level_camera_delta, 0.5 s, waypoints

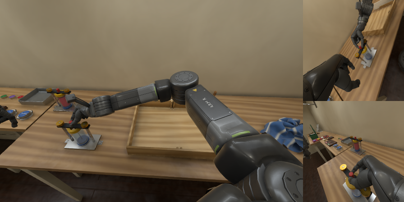R -360 416 351, -65 69 -32, -45 -1 89, 3, tips 15 33 124, 16 59 125, 7 45 63, -10 43 56, -22 41 51. L -522 342 256, 0 100 1, -63 1 -78, 22, tips 15 -21 124, 15 -73 125, 6 -43 74, -10 -40 66, -22 -40 59. Base. Head -27 39. Camera 578, 0 64 77, 100 0 0

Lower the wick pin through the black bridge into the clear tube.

R500509500500500500497t500507498i501494498m500500500r500500500l500500500 L500500500500500500501t500500500i500500500m500500499r500500500l500500500 B500500500 E501500
